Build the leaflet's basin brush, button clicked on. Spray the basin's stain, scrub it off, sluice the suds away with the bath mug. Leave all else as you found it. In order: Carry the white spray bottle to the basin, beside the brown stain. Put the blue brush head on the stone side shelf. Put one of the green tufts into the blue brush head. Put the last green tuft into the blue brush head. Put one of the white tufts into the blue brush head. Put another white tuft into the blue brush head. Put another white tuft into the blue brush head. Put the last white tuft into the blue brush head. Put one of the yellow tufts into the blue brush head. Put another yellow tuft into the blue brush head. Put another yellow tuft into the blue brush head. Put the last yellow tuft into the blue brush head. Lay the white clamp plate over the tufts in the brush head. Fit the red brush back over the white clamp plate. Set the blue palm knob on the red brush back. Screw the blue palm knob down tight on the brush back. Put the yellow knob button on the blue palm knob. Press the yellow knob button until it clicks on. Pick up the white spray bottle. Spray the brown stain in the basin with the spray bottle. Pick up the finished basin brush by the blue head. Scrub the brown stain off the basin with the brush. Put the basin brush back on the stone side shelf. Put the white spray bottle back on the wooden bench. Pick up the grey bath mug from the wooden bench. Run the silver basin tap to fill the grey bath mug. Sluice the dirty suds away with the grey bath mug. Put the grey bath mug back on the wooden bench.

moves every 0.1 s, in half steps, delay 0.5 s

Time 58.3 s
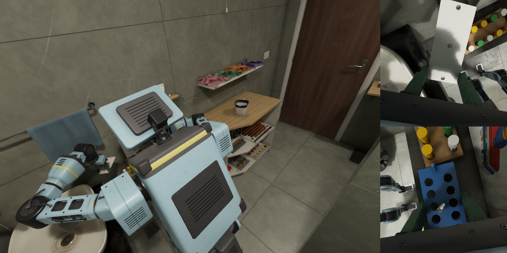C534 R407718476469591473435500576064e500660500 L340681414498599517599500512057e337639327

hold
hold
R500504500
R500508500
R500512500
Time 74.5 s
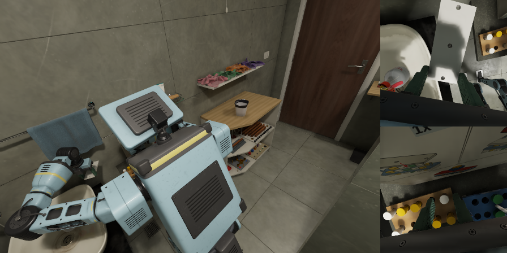C534 R381713468487598516576500565036e461657481 L329677406495599516596501527057e338638321

hold
hold
hold
hold
R500500500500500500496
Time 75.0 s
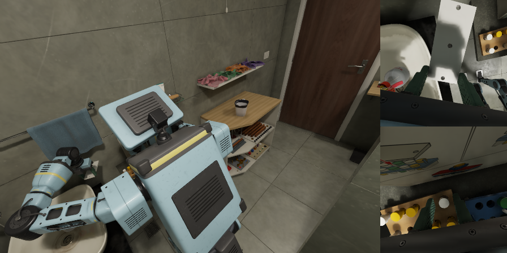C534 R381715468486598516576500565030e462659481 L329677406495599516596501527057e338638321

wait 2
R500470500e501480506
R506442502e501464511
R525436514
R549454528
R569476541
R580492547
R584500548e578498546
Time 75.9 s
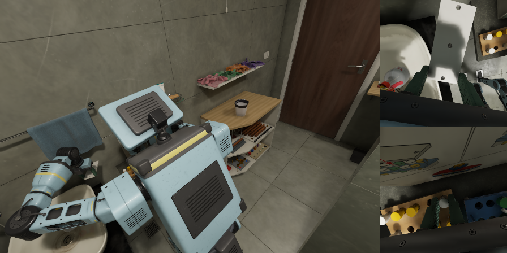C534 R381711468486598516576500565019e462655482 L329677406495599516596501527057e338638321

R581502546
R564512538
R541522525
R519518512
R505506504
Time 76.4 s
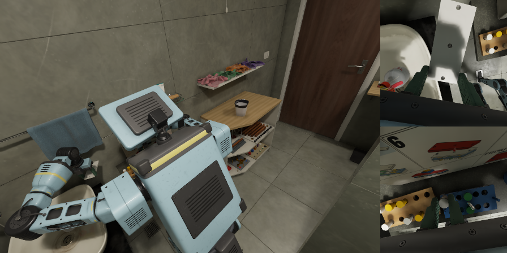C534 R397703477486598516576501565019e479653494 L329677406495599516596500527057e338638321

R500500500
hold
hold
R499504502
R499508502
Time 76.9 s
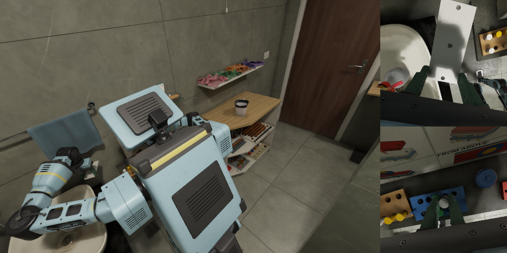C534 R409706484486598516576500565019e490655498 L329677406495599516596501527057e338638321

R499516502
R500522500
R500526500
R500524500500500500510
R500514500500500500508
hold
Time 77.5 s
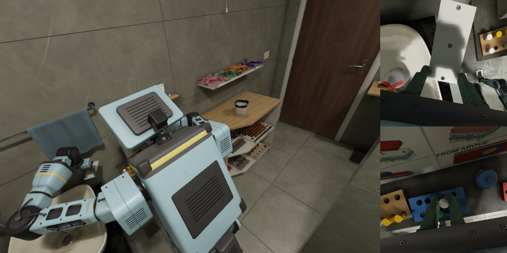C534 R409708485486598516576500565019e490656498 L329677406495599516596501527057e338638321

hold
hold
hold
R500468500
R497440495501498498509e492464504
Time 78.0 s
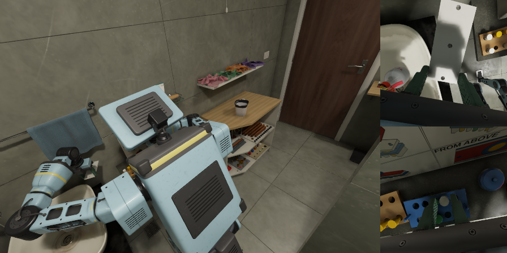C534 R409712485486598516576500565027e490658498 L329677406495599516596501527057e338638321

R477450471500482497500
R454480441498462496500
R441498426498452493500
R438504423498450493500
R439508422498450493500e430496460
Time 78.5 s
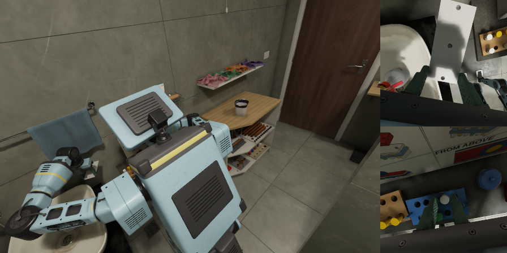C534 R409706484486598516576500565028e489654498 L329677406495599516596501527057e338638321

R441508423498450496500e428494456
R438506423498450496500e431496451
R440508425498450493500
R448504434498456496500
R461504446500466497500
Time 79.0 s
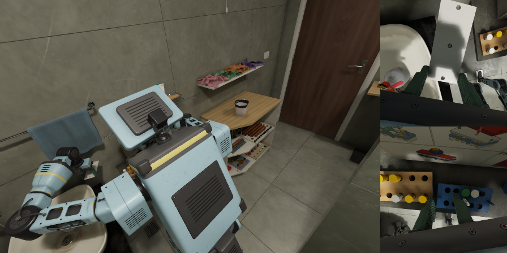C534 R394705466487599508543498590036e472653490 L329677406495599516596501527057e338638321

R476502469498480499500
hold
hold
hold
R500522500
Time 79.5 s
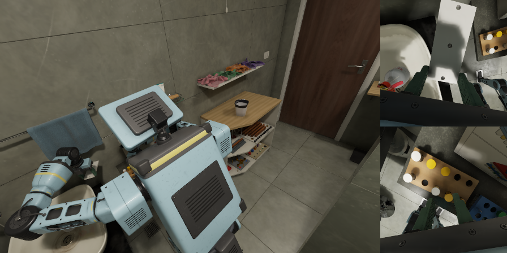C534 R379706448490599501502499600036e456653477 L329677406495599516596501527057e338638321

R497542500
R497546500
R499536502
R502522501
hold
